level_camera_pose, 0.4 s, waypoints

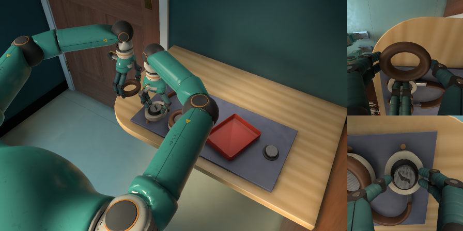R -52 764 774, -1 100 0, -85 -1 53, 49, tips 0 -34 145, 12 32 146, -12 33 146. L -154 727 844, 1 100 0, 54 0 84, 87, tips 0 54 145, 12 -50 147, -12 -50 147. Base. Camera 816, 2 72 69, 100 -2 0
R487691443499600500415499553049t500500500i500500500m500500500 L462682461501600500554500584087t500500500i500500500m500500500 B500500500

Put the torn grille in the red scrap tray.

R487691443499600501415499553036t500506500i500493500m500493500 L462682461501600500554500584072t500463495i500530497m500529497
